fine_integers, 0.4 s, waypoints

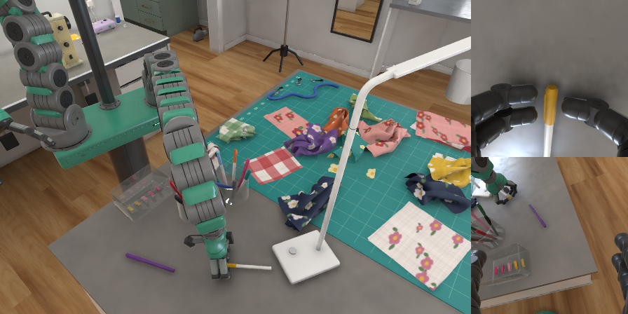R 444 -359 283, 72 22 -66, 5 -96 -27, 126, tips 0 -75 146, 12 74 147, -12 74 147. L 849 -51 3, 19 8 -98, -73 68 -8, 21, tips 0 19 129, 12 -18 131, -12 -18 131. Camera 1234 -306 827, -59 45 -67, 62 79 -1
44416,-35854,28283,-26383,809,-11314,12610,0,-7489,14559,1152,7363,14674,-1151,7363,14674,84947,-5050,315,-11797,26856,-9,2086,0,1948,12934,1151,-1848,13087,-1152,-1847,13087

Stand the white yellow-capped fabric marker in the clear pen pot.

44412,-35866,28285,-26384,810,-11317,12610,0,-7488,14559,1152,7361,14675,-1151,7361,14675,84937,-5048,124,-11798,26847,-24,2085,0,1940,12928,1152,-1861,13048,-1152,-1860,13047
